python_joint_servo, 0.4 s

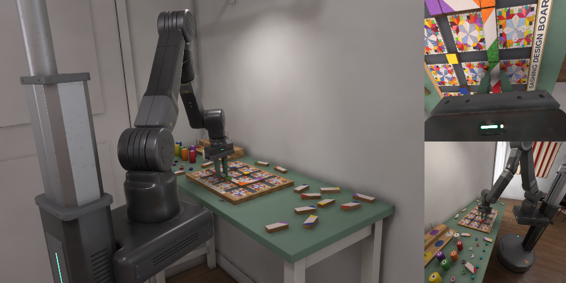R joints -25 47 101 -6 29 136, 498 123 33, 7 -2 -100, -96 28 -7, 21. Torso joints 475. Base. Camera -456 -707 478, 72 66 -24, 66 -75 -6
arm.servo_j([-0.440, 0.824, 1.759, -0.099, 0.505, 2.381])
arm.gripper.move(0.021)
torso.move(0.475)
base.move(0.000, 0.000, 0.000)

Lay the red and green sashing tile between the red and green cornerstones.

arm.servo_j([-0.417, 0.841, 1.698, -0.002, 0.599, 2.273])
arm.gripper.move(0.000)
